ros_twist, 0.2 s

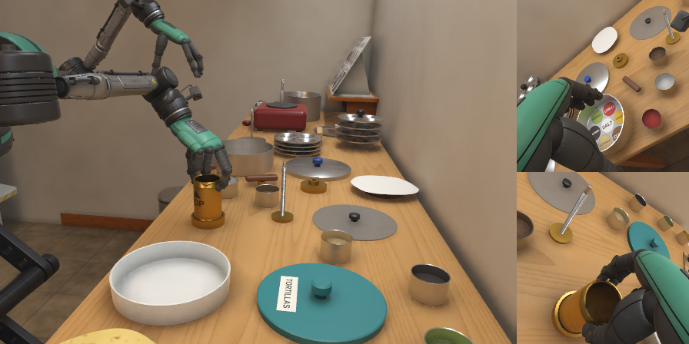R 510 145 95, 0 1 -100, 93 -36 0, 52, tips 16 14 124, 24 81 125, 6 82 125, -10 41 56, -22 41 51. L 357 426 296, 0 0 -100, -100 0 0, 96, tips 15 12 123, 21 -106 124, 4 -106 125, -13 -107 122, -28 -104 102. Base. Camera 712 -647 384, -11 94 -31, 99 12 2

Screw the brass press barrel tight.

right_twist: {linear: {x: -0.002, y: 0.001, z: 0.000}, angular: {x: 0.01, y: -0.01, z: -0.20}}
right_gripper: {position: 0.037}
right_thumb: {thumb_x: -0.004, thumb_y: 0.007, thumb_z: -0.001}
right_index: {index_x: 0.000, index_y: 0.000, index_z: 0.000}
right_middle: {middle_x: 0.000, middle_y: 0.000, middle_z: 0.000}
right_ring: {ring_x: 0.002, ring_y: 0.009, ring_z: -0.002}
right_little: {little_x: -0.003, little_y: 0.008, little_z: -0.008}
left_twist: {linear: {x: 0.000, y: 0.000, z: 0.000}, angular: {x: 0.00, y: 0.00, z: 0.00}}
left_gripper: {position: 0.096}
left_thumb: {thumb_x: 0.000, thumb_y: 0.000, thumb_z: 0.000}
left_index: {index_x: 0.000, index_y: 0.000, index_z: 0.000}
left_middle: {middle_x: 0.000, middle_y: 0.000, middle_z: 0.000}
left_ring: {ring_x: 0.000, ring_y: 0.000, ring_z: 0.000}
left_little: {little_x: 0.000, little_y: 0.000, little_z: 0.000}
cmd_vel: {linear: {x: 0.000, y: 0.000}, angular: {z: 0.00}}
